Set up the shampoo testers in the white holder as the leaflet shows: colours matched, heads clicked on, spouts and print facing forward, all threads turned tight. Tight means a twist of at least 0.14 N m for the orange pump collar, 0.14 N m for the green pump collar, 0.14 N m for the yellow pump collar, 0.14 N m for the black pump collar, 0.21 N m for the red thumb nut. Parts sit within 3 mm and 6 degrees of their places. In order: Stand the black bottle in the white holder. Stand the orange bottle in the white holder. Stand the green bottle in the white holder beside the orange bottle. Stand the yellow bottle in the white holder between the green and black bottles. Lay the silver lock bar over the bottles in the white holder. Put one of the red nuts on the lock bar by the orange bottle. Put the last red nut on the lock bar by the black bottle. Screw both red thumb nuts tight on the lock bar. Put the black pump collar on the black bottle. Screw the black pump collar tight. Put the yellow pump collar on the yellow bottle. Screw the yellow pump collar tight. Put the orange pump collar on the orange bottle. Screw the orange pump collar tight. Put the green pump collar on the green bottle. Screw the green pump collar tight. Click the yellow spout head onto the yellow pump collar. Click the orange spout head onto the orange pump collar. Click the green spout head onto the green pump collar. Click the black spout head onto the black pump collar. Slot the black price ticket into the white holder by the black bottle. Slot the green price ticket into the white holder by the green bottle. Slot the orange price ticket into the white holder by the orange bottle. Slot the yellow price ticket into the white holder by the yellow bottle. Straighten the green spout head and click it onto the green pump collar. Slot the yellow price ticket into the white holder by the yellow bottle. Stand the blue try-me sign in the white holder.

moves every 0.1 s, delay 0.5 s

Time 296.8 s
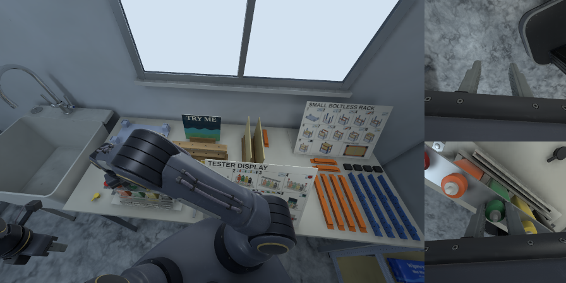C552 R414668322500600500591500542028e469564289 L374656264500600500600500491042e407538224 E475552

R501500500500555500500
R501500500500552501500e493511484
R500500500500546500500
R500500500501538500500
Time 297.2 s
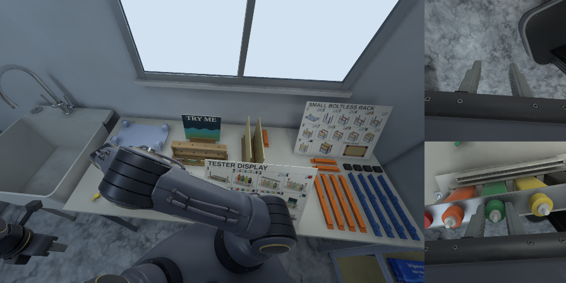C552 R414669322500600500594500465028e466567282 L374656264500600500600500491042e407538224 E475552

R500500500501529500500
R500500500500519501500
R500500500500509501500
hold
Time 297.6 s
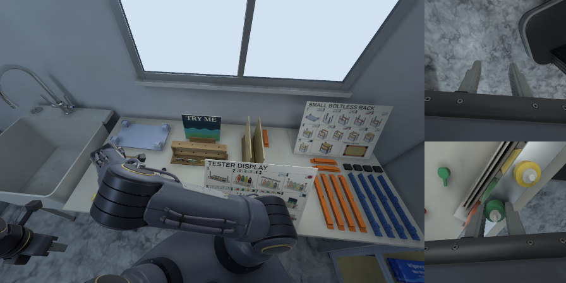C552 R414668322500600500545499411028e463570275 L374656264500600500600500491042e407538224 E475552

hold
R501499500500500500500
hold
hold
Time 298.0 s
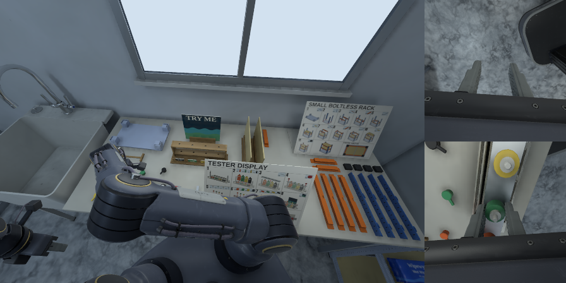C552 R414669322500600500517500401028e462572273 L374656264500600500600500491042e407538224 E475552

hold
hold
hold
hold
hold
R501499500500500500513
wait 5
R501492499
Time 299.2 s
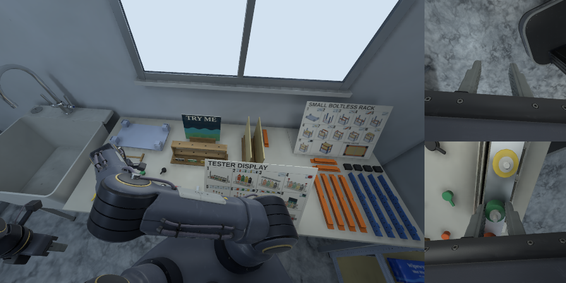C552 R414668322500600500517500401030e462572273 L374656264500600500600500491042e407538224 E475552

R502483500 L501500501500500500503
R509472502500495501500 L499503509500501500500
R519466504500489501500 L497508519500503500500
R531462508500481500500 L493515531500506500500
R540462510500475499500 L491519540500508501500
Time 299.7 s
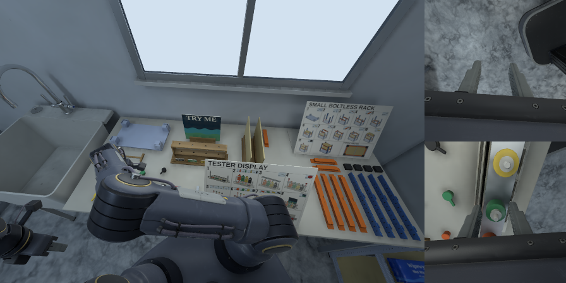C552 R414668322501600500517499401041e463571273 L374656264500600500600500491042e407538224 E475552

R545462511500472500500 L489521544500508501500
R545464511500472500500 L490521544500508500500
R547464511500472500500e538468505 L489521544500508500500
R547466512500472499500 L489521544501508501500
